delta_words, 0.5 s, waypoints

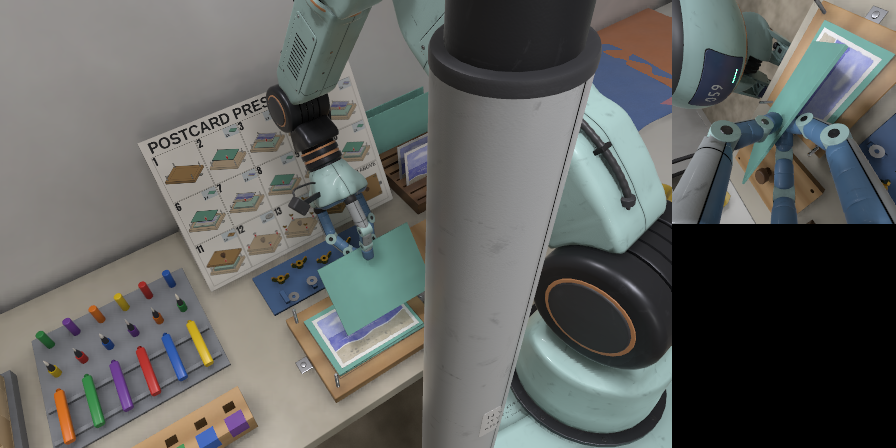R -7 627 497, 35 75 -56, -39 66 64, 0, tips 0 -10 146, 5 4 146, -6 4 146. Base. Camera 1559, -6 75 66, 100 8 0

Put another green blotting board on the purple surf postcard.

R left 29 down 32 near 21 tipnear 3 tipright 2 close 1t500511495i487492492m512492492 B500500500
